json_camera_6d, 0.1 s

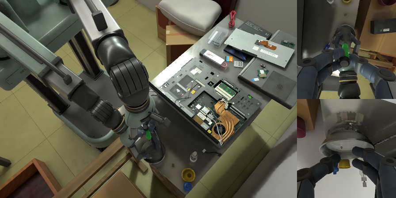R 16 189 802, 68 62 39, 50 -78 38, 19, tips 0 -19 146, 12 17 147, -12 17 147. L -9 86 628, 11 52 85, -59 72 -37, 7, tips 0 12 146, 12 -11 146, -12 -13 146. Camera 828, -10 -48 -87
{"right": {"position": [0.016, 0.189, 0.802], "rotation": [-0.544, 0.063, 0.836, 0.496, -0.780, 0.381], "gripper": 0.019, "thumb": [0.000, -0.019, 0.146], "index": [0.012, 0.017, 0.147], "middle": [-0.012, 0.017, 0.147]}, "left": {"position": [-0.009, 0.086, 0.628], "rotation": [0.802, 0.455, -0.386, -0.586, 0.723, -0.366], "gripper": 0.007, "thumb": [0.000, 0.012, 0.146], "index": [0.012, -0.011, 0.146], "middle": [-0.012, -0.013, 0.146]}}

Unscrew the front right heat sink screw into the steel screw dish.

{"right": {"position": [0.016, 0.189, 0.802], "rotation": [-0.545, 0.063, 0.836, 0.496, -0.780, 0.381], "gripper": 0.020, "thumb": [0.000, -0.019, 0.146], "index": [0.012, 0.019, 0.147], "middle": [-0.012, 0.018, 0.147]}, "left": {"position": [-0.007, 0.050, 0.575], "rotation": [0.464, 0.687, -0.560, -0.878, 0.442, -0.185], "gripper": 0.000, "thumb": [0.000, 0.001, 0.142], "index": [0.012, -0.003, 0.143], "middle": [-0.012, -0.005, 0.143]}}
